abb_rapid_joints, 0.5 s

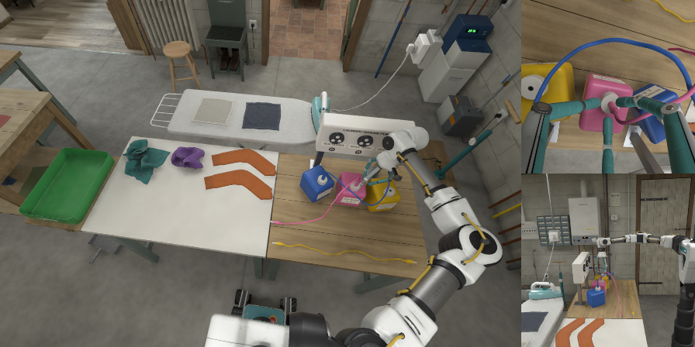R joints 90 51 -91 77 99 -86 -48, 651 -367 216, -2 17 -98, 29 94 16, 26, tips 0 -19 200, 17 10 200, -17 9 200. Torso joints 455. Base. Camera 50 0 1146, 52 8 -85, 15 -99 -1
MoveAbsJ [90.2,50.8,-91.0,77.1,99.2,-85.5,-47.5], vmax, fine, tool0;
g_MoveTo 26.4;
Set_thumb [0.0,-19.3,199.6];
Set_index [17.2,9.9,199.6];
Set_middle [-17.1,9.4,199.6];
Set_torso [455.1];
Set_base [0.0,0.0,0.0];

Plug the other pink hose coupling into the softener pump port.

MoveAbsJ [96.2,62.7,-88.5,104.9,99.0,-87.8,-48.4], vmax, fine, tool0;
Set_thumb [0.0,-19.2,199.4];
Set_index [17.6,10.1,199.7];
Set_middle [-17.2,10.1,199.9];
Set_base [0.0,0.1,0.0];
